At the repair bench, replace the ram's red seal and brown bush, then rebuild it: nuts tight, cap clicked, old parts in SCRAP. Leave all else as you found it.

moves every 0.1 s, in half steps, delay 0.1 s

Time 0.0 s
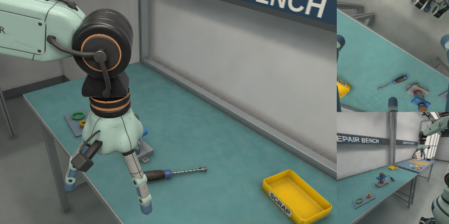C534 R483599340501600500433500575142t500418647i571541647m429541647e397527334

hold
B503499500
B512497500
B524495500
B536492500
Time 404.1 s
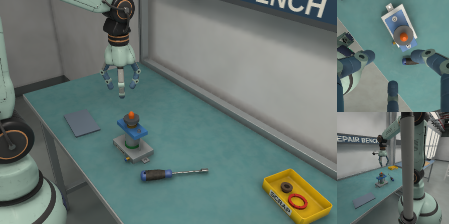C534 R469616453500600501593501464060t500462646i533519647m467519647e408525398

hold
hold
hold
hold
hold
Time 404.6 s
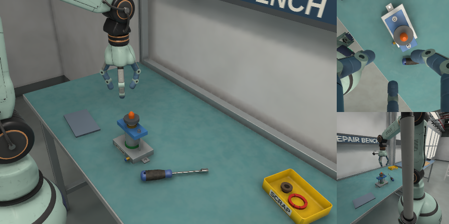C534 R469616453500600501593501464060t500462646i533519647m467519647e408525398

done
